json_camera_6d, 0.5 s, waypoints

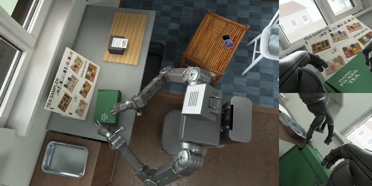R -155 128 1225, -47 31 83, -83 17 -53, 40, tips 13 12 105, 20 64 105, 6 67 105, -8 33 55, -18 33 50. L -236 196 1187, -25 -19 95, 83 46 31, 66, tips 13 0 105, 20 -78 105, 5 -78 105, -8 -33 56, -18 -33 49. Base. Camera 2095, -10 -29 -95
{"right": {"position": [-0.155, 0.128, 1.225], "rotation": [0.307, 0.935, -0.175, -0.829, 0.173, -0.532], "gripper": 0.040, "thumb": [0.013, 0.012, 0.105], "index": [0.020, 0.064, 0.105], "middle": [0.006, 0.067, 0.105], "ring": [-0.008, 0.033, 0.055], "little": [-0.018, 0.033, 0.050]}, "left": {"position": [-0.236, 0.196, 1.187], "rotation": [0.499, -0.865, -0.044, 0.829, 0.462, 0.313], "gripper": 0.066, "thumb": [0.013, 0.000, 0.105], "index": [0.020, -0.078, 0.105], "middle": [0.005, -0.078, 0.105], "ring": [-0.008, -0.033, 0.056], "little": [-0.018, -0.033, 0.049]}, "base": [0.000, 0.000, 0.000]}

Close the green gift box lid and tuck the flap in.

{"right": {"position": [-0.155, 0.134, 1.244], "rotation": [0.307, 0.936, -0.173, -0.829, 0.174, -0.532], "gripper": 0.041, "thumb": [0.012, 0.012, 0.105], "index": [0.020, 0.065, 0.105], "middle": [0.005, 0.066, 0.105], "ring": [-0.008, 0.033, 0.054], "little": [-0.018, 0.033, 0.050]}, "left": {"position": [-0.236, 0.197, 1.187], "rotation": [0.499, -0.865, -0.043, 0.829, 0.463, 0.313], "gripper": 0.066, "thumb": [0.013, 0.001, 0.104], "index": [0.020, -0.078, 0.105], "middle": [0.005, -0.078, 0.105], "ring": [-0.008, -0.033, 0.056], "little": [-0.018, -0.033, 0.050]}, "base": [0.000, 0.000, 0.000]}
